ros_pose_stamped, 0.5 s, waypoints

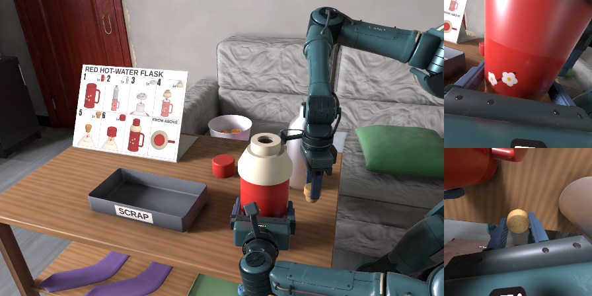R 397 -96 84, -1 0 -100, 0 -100 0, 39. L 524 -31 90, -18 -98 -6, -98 18 -1, 105. Base. Camera 620 603 596, -1 -88 -48, -100 3 -4
right_pose: {position: {x: 0.3966, y: -0.0961, z: 0.0842}, orientation: {x: 1.000, y: 0.000, z: -0.004, w: 0.002}}
right_gripper: {position: 0.0394}
left_pose: {position: {x: 0.5245, y: -0.0314, z: 0.0904}, orientation: {x: 0.463, y: -0.561, z: 0.441, w: 0.527}}
left_gripper: {position: 0.1050}
base: {forward: 0.0000, left: 0.0000, turn_left: 0.000}

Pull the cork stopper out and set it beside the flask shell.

right_pose: {position: {x: 0.3963, y: -0.0960, z: 0.0506}, orientation: {x: 1.000, y: 0.000, z: -0.002, w: 0.001}}
right_gripper: {position: 0.0010}
left_pose: {position: {x: 0.5247, y: -0.0317, z: 0.0904}, orientation: {x: 0.463, y: -0.561, z: 0.441, w: 0.527}}
left_gripper: {position: 0.0953}
